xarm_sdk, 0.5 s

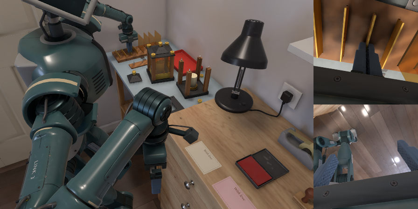R 269 -349 1075, 0 -1 -100, 0 -100 1, 110. L 236 722 820, 2 -1 -100, 94 33 1, 3. Base. Camera 236 -692 1597, 9 74 -67, 99 -13 0
right.set_servo_cartesian([269.3, -348.7, 1075.4, 179.7, 0.2, 0.1])
right.set_gripper_position(850)
left.set_servo_cartesian([235.9, 721.6, 819.6, 179.2, 0.7, 109.3])
left.set_gripper_position(23)
base.move(0.0, 0.0, 0.0)

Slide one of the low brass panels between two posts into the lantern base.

left.set_servo_cartesian([236.4, 720.5, 840.1, 179.3, 0.7, 109.0])
left.set_gripper_position(3)
base.move(0.1, 0.0, 0.0)
